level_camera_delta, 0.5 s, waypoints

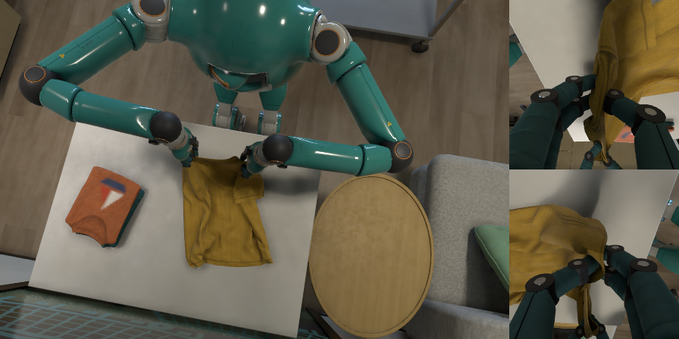R -192 1028 265, 7 100 -2, 4 1 100, 0, tips 0 -2 143, 12 5 148, -12 2 148. L -36 1050 242, -36 93 6, -26 -3 -96, 0, tips 0 7 145, 12 -2 147, -12 -1 146. Base. Camera 1179, -1 98 21, 100 1 0

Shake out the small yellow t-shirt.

R458469491501496510501t500526483i500471482m500474483 L458475492494516507500t500470480i500526485m500523485 B500500500
